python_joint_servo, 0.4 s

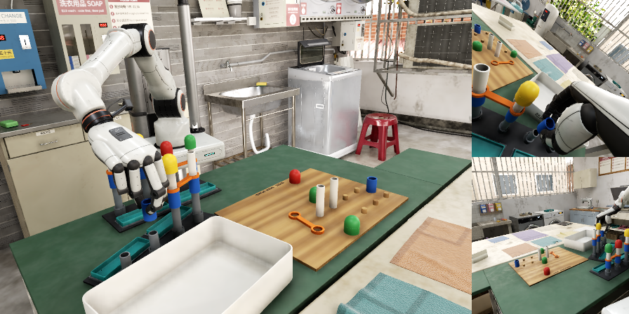R joints 36 39 70 25 67 -98, 718 -297 971, 5 4 -100, 91 42 7, 21, tips 21 44 176, 34 86 178, 9 87 178, -15 61 80, -31 59 72. Torso joints 478. Base. Camera 1417 -451 1317, -82 46 -34, 50 86 -6
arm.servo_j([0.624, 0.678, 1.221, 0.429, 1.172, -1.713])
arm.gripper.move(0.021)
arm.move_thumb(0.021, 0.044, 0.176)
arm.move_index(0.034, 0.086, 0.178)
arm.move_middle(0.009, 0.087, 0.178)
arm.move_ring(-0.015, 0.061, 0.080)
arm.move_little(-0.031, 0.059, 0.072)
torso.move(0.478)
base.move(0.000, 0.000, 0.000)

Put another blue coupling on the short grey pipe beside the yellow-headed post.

arm.servo_j([0.620, 0.679, 1.236, 0.438, 1.149, -1.719])
arm.gripper.move(0.006)
arm.move_thumb(0.021, 0.053, 0.174)
arm.move_index(0.033, 0.082, 0.177)
arm.move_middle(0.009, 0.082, 0.176)
arm.move_ring(-0.014, 0.060, 0.080)
